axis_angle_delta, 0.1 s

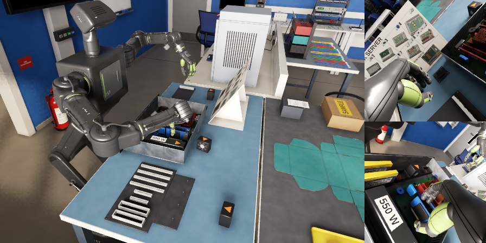R 405 -40 109, -9 15 -98, -50 85 17, 47, tips 15 16 124, 24 78 125, 6 78 126, -10 40 65, -21 39 60. L 349 398 192, 1 0 -100, -96 26 -1, 13, tips 15 -33 125, 24 -61 125, 7 -61 125, -10 -40 66, -22 -39 60. Base. Camera 704 -882 745, -23 80 -56, 95 30 3

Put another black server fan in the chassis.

right position: 3.9 -3.9 0.0; rotation: 0.03 0.00 -1.00 15.5; gripper: 4.7; thumb: 0.0 0.0 0.0; index: 0.1 0.1 0.0; middle: 0.0 0.0 0.0; ring: 0.0 0.0 -0.1; little: 0.0 0.0 0.0
left rotation: 0.93 -0.27 -0.24 0.1; thumb: 0.0 0.0 0.0; index: 0.0 0.0 0.0; ring: 0.0 0.0 -0.1; little: 0.0 0.0 0.0
base: 0.0 0.0 0.0
